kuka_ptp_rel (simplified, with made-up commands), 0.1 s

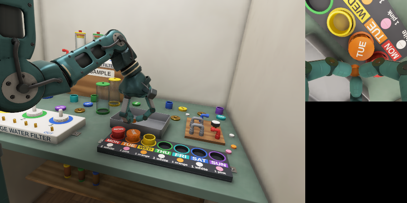R joints 19 -11 124 -30 -87 -132, 316 -137 69, 1 1 -100, -31 95 1, 12, tips 0 -16 137, 12 7 137, -12 7 137. Torso joints 785. Base. Camera -192 -297 317, 93 18 -31, 22 -97 9

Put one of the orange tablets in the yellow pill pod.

PTP_REL {A1 3.57, A2 0.71, A3 -1.44, A4 -0.01, A5 0.61, A6 0.44}
GRIP(0.0)
